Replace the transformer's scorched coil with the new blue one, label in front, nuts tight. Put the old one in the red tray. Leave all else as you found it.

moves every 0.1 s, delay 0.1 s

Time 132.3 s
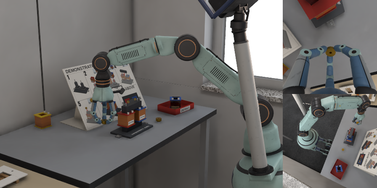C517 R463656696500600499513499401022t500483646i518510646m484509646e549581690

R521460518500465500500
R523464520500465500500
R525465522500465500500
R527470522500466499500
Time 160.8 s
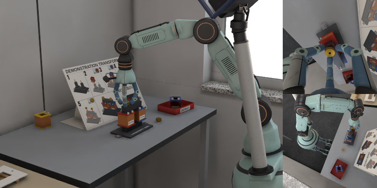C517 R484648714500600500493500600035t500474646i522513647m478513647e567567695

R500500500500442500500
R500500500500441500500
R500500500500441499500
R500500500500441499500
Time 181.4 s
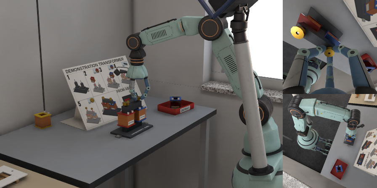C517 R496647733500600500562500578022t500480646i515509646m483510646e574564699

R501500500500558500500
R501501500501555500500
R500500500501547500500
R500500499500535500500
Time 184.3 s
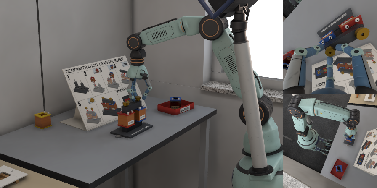C517 R496647733499600500400499502037t500473646i523513647m478513646e574564699

R500500500500441499500
R500500500500442499500
R500500500500441500500
R500500500500442500500
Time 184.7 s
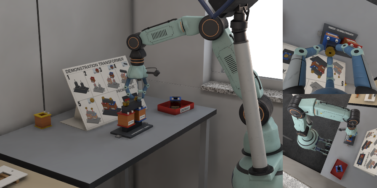C517 R496647733500600500444500417037t500473646i523513647m478513646e574564699

R500500500500441500500
R500500500500441500500
R500500500500441500500
R500499500500443500500
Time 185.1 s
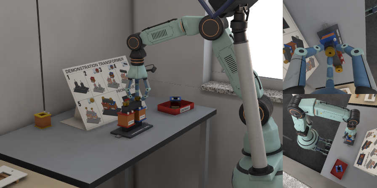C517 R496647733499600500519500402037t500473646i523513647m478513646e574564699

R500500500500452500500
R500500500500465500500
R500500500500481500500
hold
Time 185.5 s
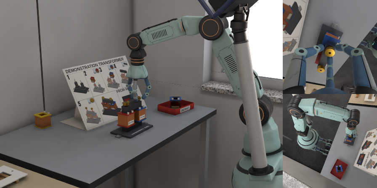C517 R496647733499600500578500438037t500473646i523513647m478513646e574564699

hold
Rt500504500i496497500m504498500
hold
Rt500504500i496497500m504498500
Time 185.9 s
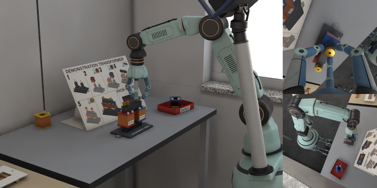C517 R496647733499600500582500442035t500474646i522513647m478513646e574564699

R500500500500503500500t500504500i495497500m504498500
R500500500500514500500t500504500i495497500m504497500
R500500500500527500500t500504501i495497500m499500500
R500500500500542500500t500499500i498499499m501499499
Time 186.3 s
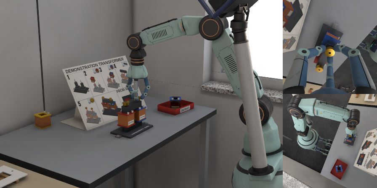C517 R496647733499600500572500431025t500480646i517509647m482511647e574564699

R500500500500554500500t500503498i494498496m506497497
R499500499500558500500t500506497i489496495m510494496
R499500499500559500500t500508497i487495494m512492495
R499500500500559500500m510493495
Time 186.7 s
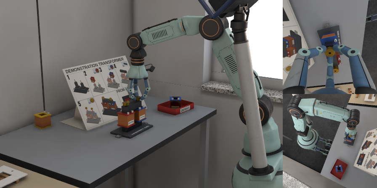C517 R496647733499600500512500401023t500481646i517507647m483511646e574564699

R499500500500559500500
R499500500500559500500t500506497
R499500500500559500500
R499500500500559500500
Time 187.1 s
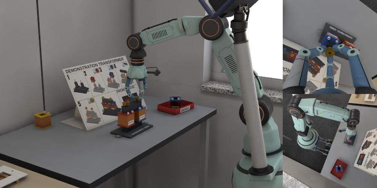C517 R496647732500600500430500429022t500481646i517507647m484510646e574564699

R499500500500560500500
R499500501500559500500
R500500501500559500500
R500500501500559501500
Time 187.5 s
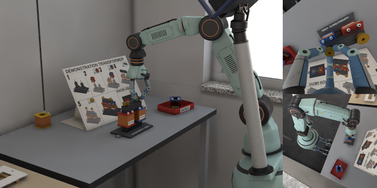C517 R496647732500600500401500510022t500481646i517507646m484510646e573564699

R500500500500559501500
R500500500500559500500
R500500500500559500500
R500500500500560500500
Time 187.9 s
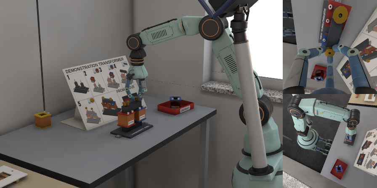C517 R496647732500600500445500584022t500481646i517507646m484510646e574564699

R501500500500559500500
R500500500500559500500
R500500500500559500500
R500500499500559500500i487497494m510494495
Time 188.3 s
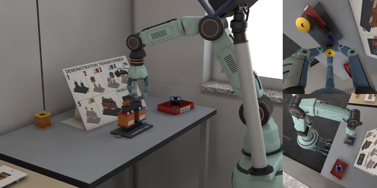C517 R496647733500600500542500591022t500481645i517507646m483510646e573564699

R500500499501559500500
R500500499501559500500
R500500499500556500500
R500500499500548501500
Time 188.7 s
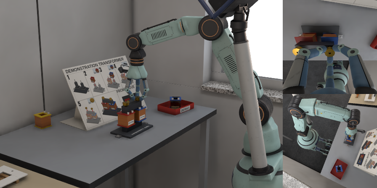C517 R496647733500600500594500535022t500482645i517507646m484510646e573564699

R500500499500536500500
R500500499500519500500
R500500499500506500500
hold
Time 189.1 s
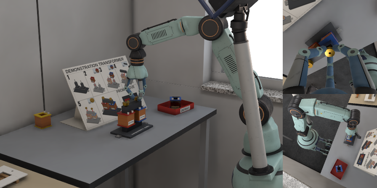C517 R496647733500600500598500482022t500482645i517507646m484510646e574564699

hold
R499500499500497500500t500503499i493499498m505497498
R499500499500493500500t500499500i499500500m501500500
R500500499500483500500t500498500i502501500m498501500
